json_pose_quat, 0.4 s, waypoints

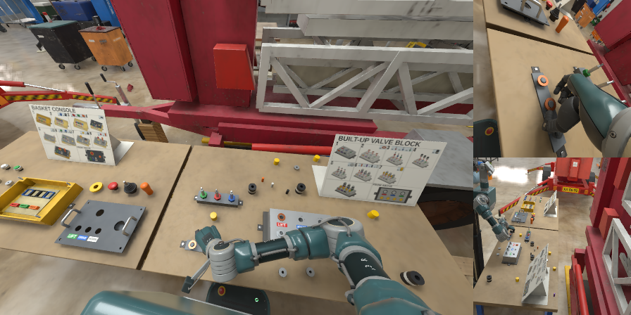R 243 151 19, 0 1 -100, 64 77 1, 25, tips 16 19 106, 17 74 108, 6 44 74, -10 40 66, -21 39 60. Base. Camera 129 13 698, 64 13 -76, 19 -98 0
{"arm": {"position": [0.243, 0.151, 0.019], "rotation": [0.000, -0.339, -0.941, -0.004], "gripper": 0.025, "thumb": [0.016, 0.019, 0.106], "index": [0.017, 0.074, 0.108], "middle": [0.006, 0.044, 0.074], "ring": [-0.010, 0.040, 0.066], "little": [-0.021, 0.039, 0.060]}, "base": [0.000, 0.000, 0.000]}

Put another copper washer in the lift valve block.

{"arm": {"position": [0.243, 0.151, 0.014], "gripper": 0.019, "thumb": [0.017, 0.023, 0.106], "index": [0.017, 0.068, 0.108]}}
